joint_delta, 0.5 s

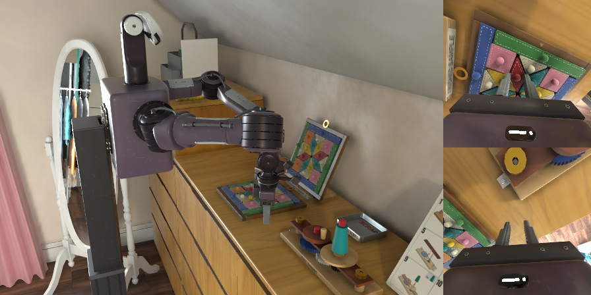R joints 106 55 -121 120 -69 -1 1, 400 -230 1094, 0 1 -100, -48 -88 -1, 29. L joints 95 -1 -115 71 -66 13 -89, 509 -41 1067, 0 -2 -100, -95 -30 0, 29. Torso joints 935. Base. Camera -130 -1228 1759, 33 88 -35, 93 -36 -2

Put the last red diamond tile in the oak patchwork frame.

L531510520520476516505500 B500500500
